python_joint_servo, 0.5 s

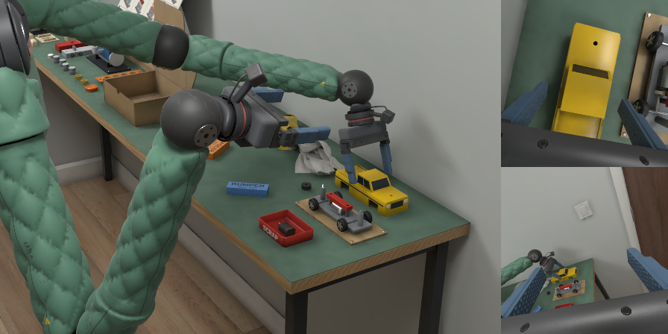R joints 8 16 45 144 -114 88 -3, 537 -465 441, 92 33 -20, 29 -93 -21, 110. L joints 61 23 -71 72 -105 69 -35, 920 7 59, 7 -38 -92, -98 -20 0, 95. Torso joints 824. Base. Camera 71 -1605 935, 29 85 -43, 95 -32 0
right.servo_j([0.135, 0.282, 0.784, 2.513, -1.988, 1.539, -0.053])
right.gripper.move(0.110)
left.servo_j([1.061, 0.396, -1.239, 1.260, -1.828, 1.203, -0.618])
left.gripper.move(0.095)
torso.move(0.824)
base.move(0.000, 0.000, 0.000)

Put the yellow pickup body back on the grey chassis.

right.servo_j([0.135, 0.281, 0.784, 2.514, -1.988, 1.539, -0.053])
left.servo_j([1.039, 0.373, -1.250, 1.216, -1.840, 1.168, -0.641])
